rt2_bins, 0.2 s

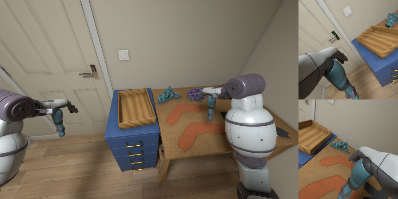R 579 -361 1054, 0 0 -100, 100 0 0, 119, tips 21 -14 152, 30 130 154, 6 130 155. L 559 362 1052, 0 1 -100, -100 0 0, 119, tips 21 14 152, 30 -130 154, 6 -130 154. Base. Head -6 41. Camera 166 -7 1505, 75 -8 -66, -10 -99 0

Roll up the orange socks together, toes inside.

0 128 128 128 128 128 128 0 128 128 128 128 128 128 128 128 128 128 128 128 128 128 128 0 128 128 128 128 128 128 128 128 128 128 104 128 128 128
